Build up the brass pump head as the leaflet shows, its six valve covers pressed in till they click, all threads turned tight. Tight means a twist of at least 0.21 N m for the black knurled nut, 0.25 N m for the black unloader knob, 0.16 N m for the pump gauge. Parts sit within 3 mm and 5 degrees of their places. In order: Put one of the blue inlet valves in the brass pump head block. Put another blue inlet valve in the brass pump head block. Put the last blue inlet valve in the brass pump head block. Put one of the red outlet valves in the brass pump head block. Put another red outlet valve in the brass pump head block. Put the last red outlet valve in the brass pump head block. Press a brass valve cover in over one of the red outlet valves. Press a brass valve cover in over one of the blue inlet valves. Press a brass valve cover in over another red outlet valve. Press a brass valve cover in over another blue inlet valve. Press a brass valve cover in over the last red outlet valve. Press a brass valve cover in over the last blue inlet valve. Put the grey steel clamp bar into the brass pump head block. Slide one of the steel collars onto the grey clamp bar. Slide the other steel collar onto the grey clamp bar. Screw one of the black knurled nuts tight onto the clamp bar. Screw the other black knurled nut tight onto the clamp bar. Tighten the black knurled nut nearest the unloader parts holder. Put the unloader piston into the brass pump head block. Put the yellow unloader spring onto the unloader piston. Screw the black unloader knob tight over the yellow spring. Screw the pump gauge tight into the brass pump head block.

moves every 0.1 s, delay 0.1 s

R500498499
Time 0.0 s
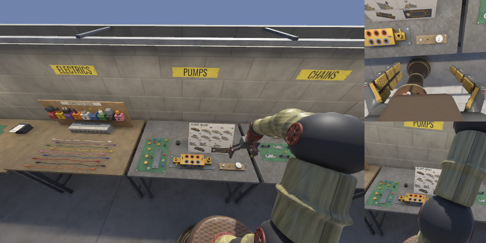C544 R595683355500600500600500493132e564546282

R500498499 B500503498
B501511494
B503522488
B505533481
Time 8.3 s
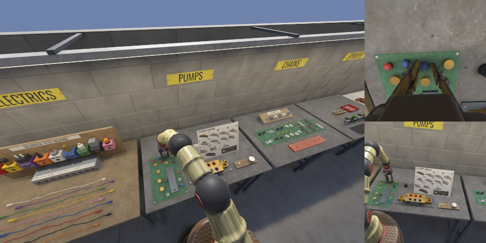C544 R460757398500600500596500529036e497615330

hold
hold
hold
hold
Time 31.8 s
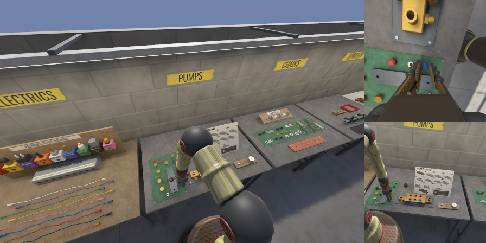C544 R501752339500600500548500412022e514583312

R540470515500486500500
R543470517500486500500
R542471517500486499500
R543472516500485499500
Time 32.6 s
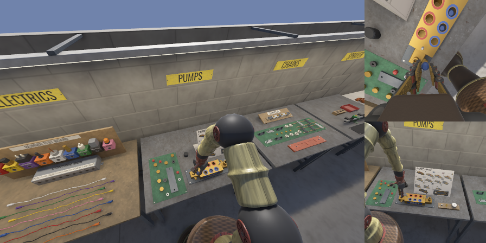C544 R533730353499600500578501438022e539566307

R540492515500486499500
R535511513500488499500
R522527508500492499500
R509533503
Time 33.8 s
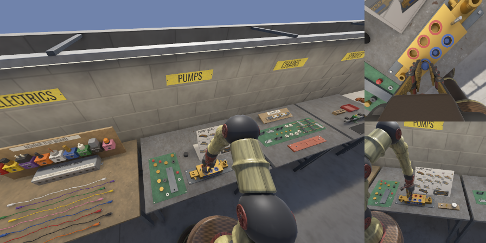C544 R547741358500600500588500452022e546576316

hold
R501500498
R501501498
R501503498
R501504499
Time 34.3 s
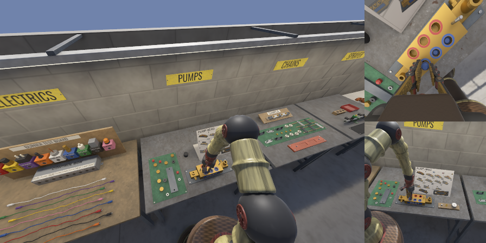C544 R547742358500600500588500452022e547577316

R501505499
R501505499
R501504499
R501504499
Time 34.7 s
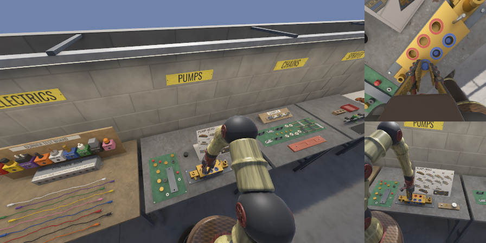C544 R547745358500600500588500452022e547579317

hold
hold
hold
R501499498500500500510
R501499498500500500509
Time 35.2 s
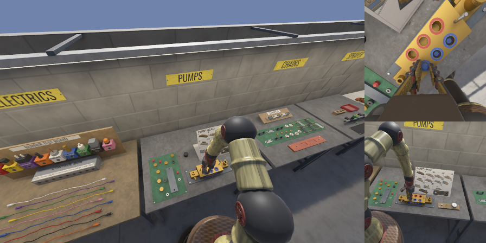C544 R547746358500600500588500452022e547579318

hold
hold
hold
hold
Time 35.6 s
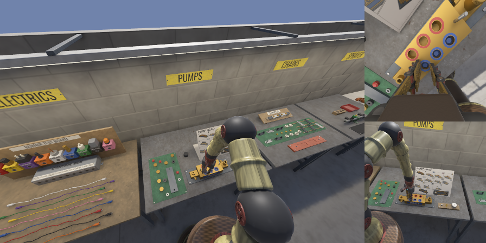C544 R547746358500600500588500452031e547579318

hold
hold
R501490499
R500480499500500500505
R497465501500499500500
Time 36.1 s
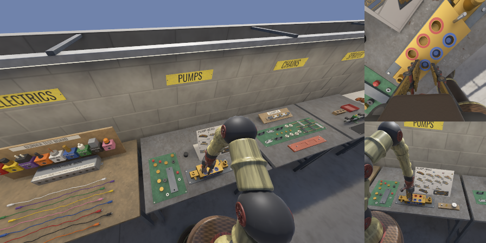C544 R547742357500600500588500452031e546577316

R491457501500497500500
R476462506500494500500
R460476510500492500500
R449492514499490500500
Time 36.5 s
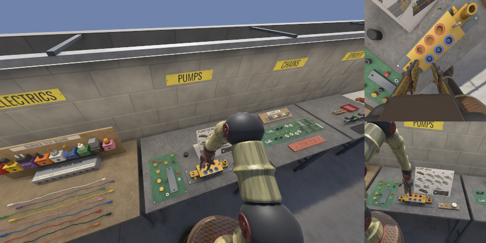C544 R537729361500600500591500459036e540568310

R446500516500490500500
R447505515500490501500
R448506514500490501500
R448506513500490501500
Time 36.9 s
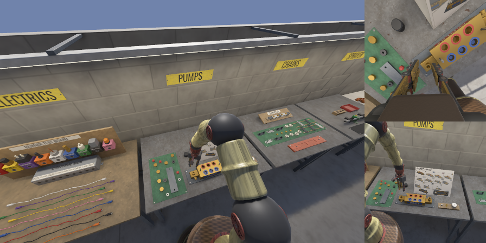C544 R517730367501600500596499472036e529572312

R447507513500490501500
R447507513500489501500
R447507514501489501500
R448506514501490501500
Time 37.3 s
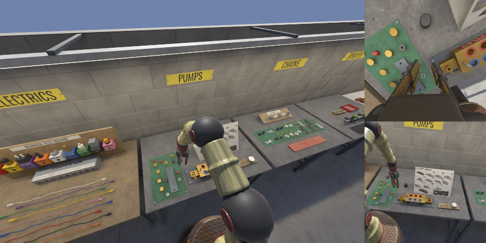C544 R495734373501600499599499487036e516579316

R448507513501490501500
R448506514500490501500
R448506514500490501500
R448506514501490501500
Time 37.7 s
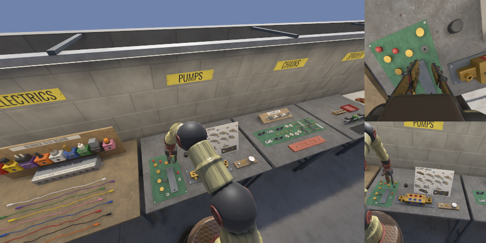C544 R474737379501600499600499501036e505588319

R448507514501490501500
R448506514501490501500
R448506513500490501500
R448507513500490501500
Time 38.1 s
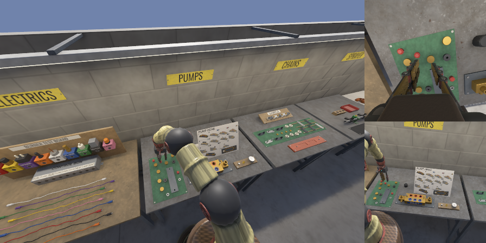C544 R452741386501600500599499515036e494599320

R450509513501490501500
R458514511501491501500
R469519508501493501500
R485519503
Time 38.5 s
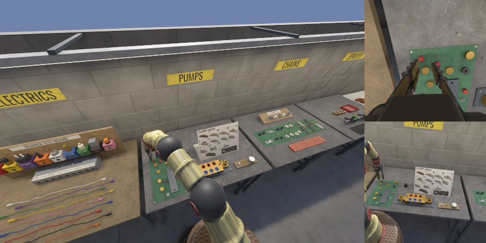C544 R435747391501600499596499527036e485614322

R496513500
R502505499
hold
R502499499500500501500
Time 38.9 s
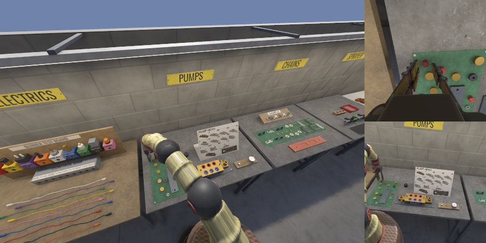C544 R433751391501600500596499528036e484618323

hold
hold
R501506499
R501514498
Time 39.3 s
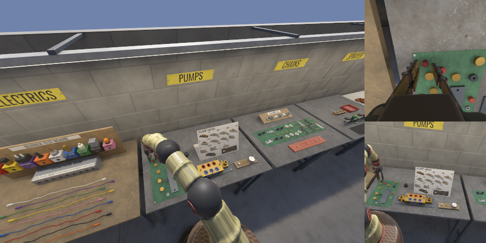C544 R433752391500600500596500528036e484619323

R501516498
R500509499
R501503499
hold
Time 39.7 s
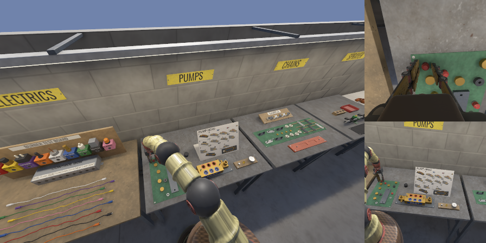C544 R433758391500600500596500528036e484623323

hold
R501497498500500500482
hold
hold
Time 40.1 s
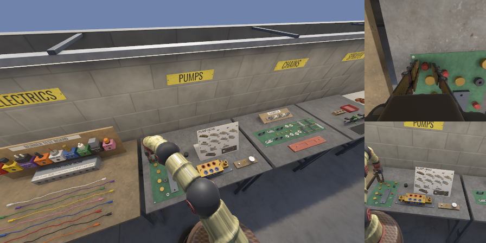C544 R433757391500600500596500528036e483623324

hold
hold
hold
hold
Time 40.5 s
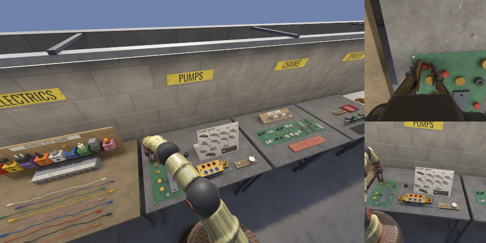C544 R433758391500600500596500528023e483623324

hold
R502498499501500500495
hold
hold
hold
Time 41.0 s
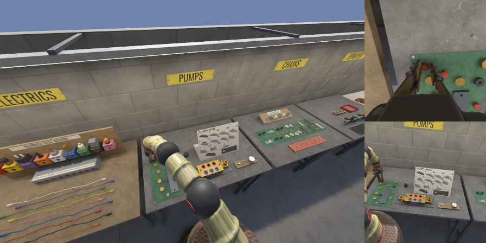C544 R433758391500600500596500528022e483623324

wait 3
R501489499
R505481498
R521475497
R541478494
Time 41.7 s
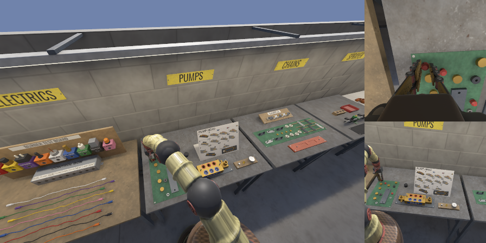C544 R437752391500600501596499528022e486616323

R554482494
R558486494499500500500
R559491494
R558492494
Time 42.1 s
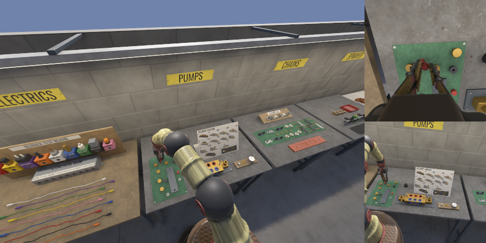C544 R458747389499600500596501528022e496603324

R558492494
R558491493
R559491493
R559491493
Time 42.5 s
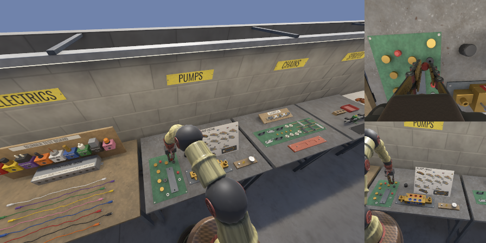C544 R481744386499600500596500528022e509594324

R559492494
R559491494
R559492494
R559491494
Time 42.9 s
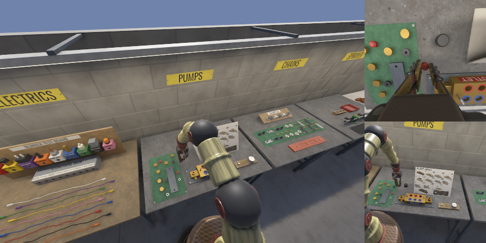C544 R505742384499600500596501528022e522587323

R559492494
R559492493
R559491493
R558491494
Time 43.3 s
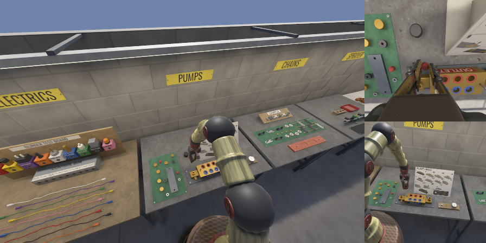C544 R528739381499600500596501528022e536582322

R558491494
R559492493
R559492494
R558494494
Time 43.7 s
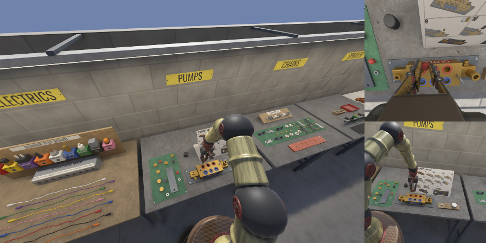C544 R551736379499600500596501528022e549579320

R550502494
R539510495
R522515497
R508513499
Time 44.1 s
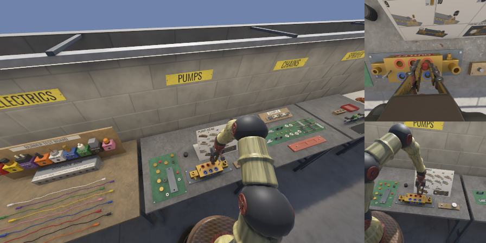C544 R567740377499600500596501528022e558582321

R500507499
hold
hold
R500498499
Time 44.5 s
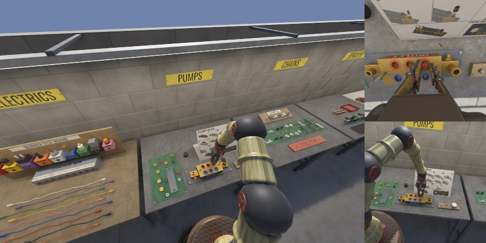C544 R567742377500600500596500528022e559583322

hold
hold
hold
R500499499
R500499499
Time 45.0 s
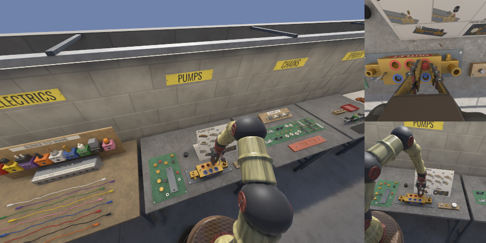C544 R567742377500600500596500528022e558583322

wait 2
R500499499
R500500499
R500502499
R500503499
R500504499
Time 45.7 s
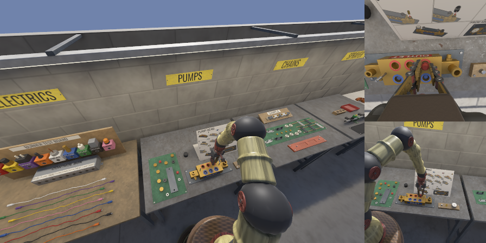C544 R567743377500600500596500528022e558584323

R501503499
R501503499
R501503499
R500503498
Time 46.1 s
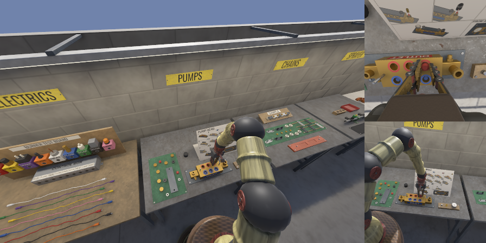C544 R567745377500600500596500528022e559586323

hold
hold
hold
hold
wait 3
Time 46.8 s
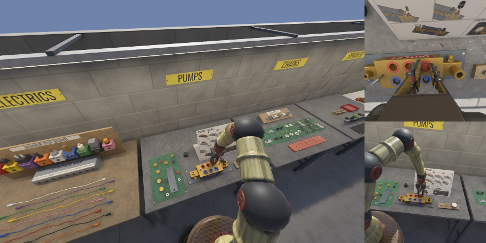C544 R567746377500600500596500528022e559586324

R501498499500500500510
R501498499500500500509
hold
hold
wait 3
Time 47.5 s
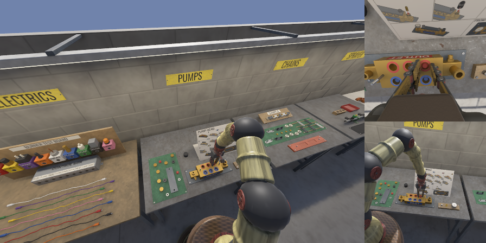C544 R567746377500600500596500528031e559586324

hold
hold
hold
R496493499
R490488499500499500500
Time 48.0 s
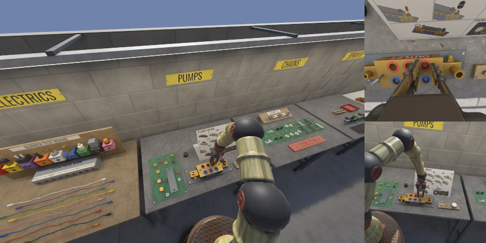C544 R566745377500600500596500528031e558586323

R474488501
R458492502500498500500
R447497503500498500500
R445498504500497500500
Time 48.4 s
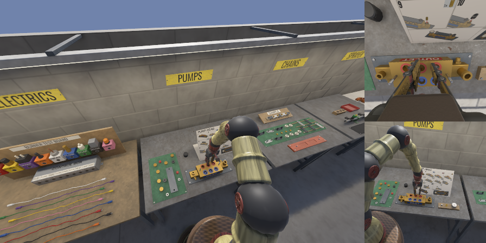C544 R552742379500600500595500530032e549584323

R445499504
R446499504500498501500
R446499503500498501500
R446499504500497501500
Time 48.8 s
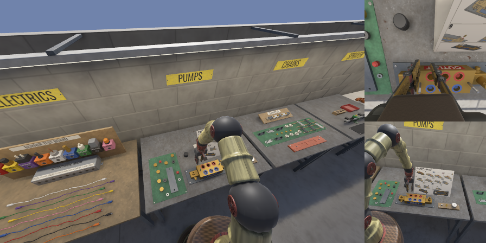C544 R530743381501600500594499533032e536585324

R446499503500497501500
R446500503
R446499504501498501500
R446499504501497501500
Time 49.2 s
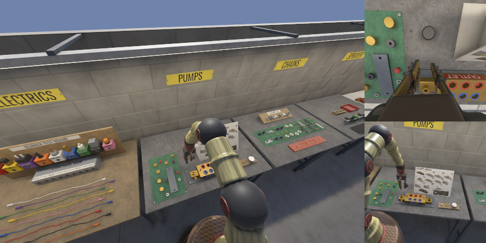C544 R508743383501600500593499536031e523588324

R446498503500497501500
R446498503500498501500
R447499503500498501500
R447499504500498501500
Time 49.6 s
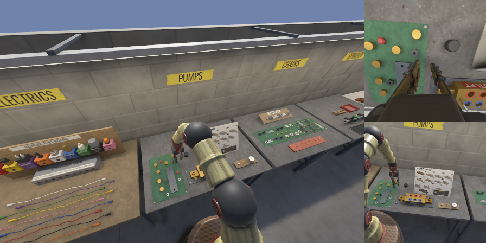C544 R486743385501600500592499539032e511592323

R446499504500497501500
R446499504
R447500502501498501500
R448501503501498501500
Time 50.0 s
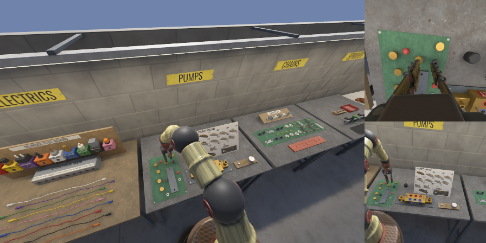C544 R464744387501600500591499542031e499599322

R456507502500498501500
R467514502500498501500
R484517500
R495513500
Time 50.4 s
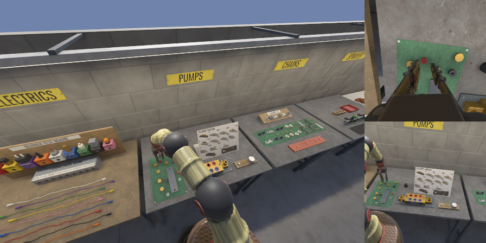C544 R450749388501600499590499544032e492608323

R502506499
hold
R501498498
hold
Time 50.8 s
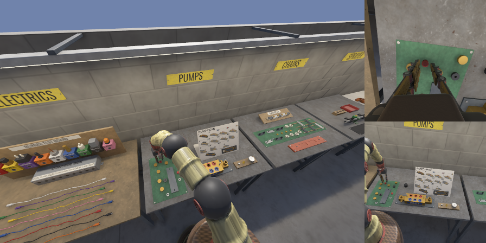C544 R449751388500600500590500544031e491609323

hold
R501507499
R502514499
R502516499
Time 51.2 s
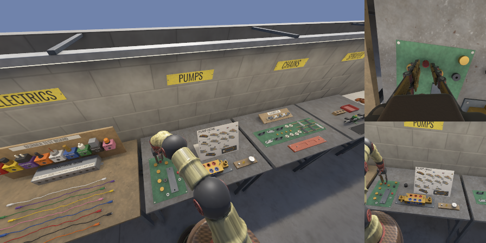C544 R449754388500600500590500544031e491612324

R501510499
hold
hold
R501497499
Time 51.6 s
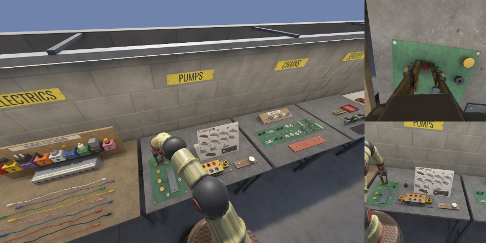C544 R450757388500600500590500544031e491614324

R501498499500500500486
hold
hold
hold
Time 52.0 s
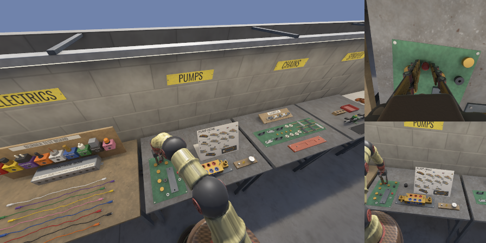C544 R449758388500600500590500544030e491614324

hold
hold
hold
hold
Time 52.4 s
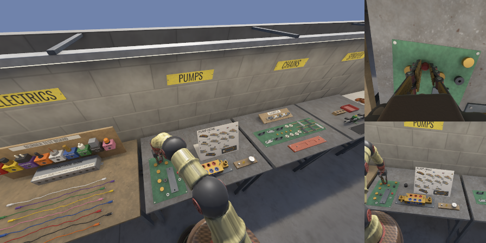C544 R449758388500600500590500544022e491614324

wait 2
R501490499
R505482498
R520475497
R538476494
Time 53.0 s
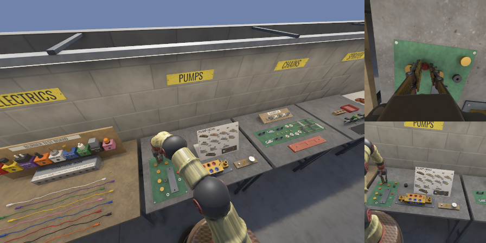C544 R452752388500600500590500544022e493609323

R551480493
R556485492
R557489492
R556490492
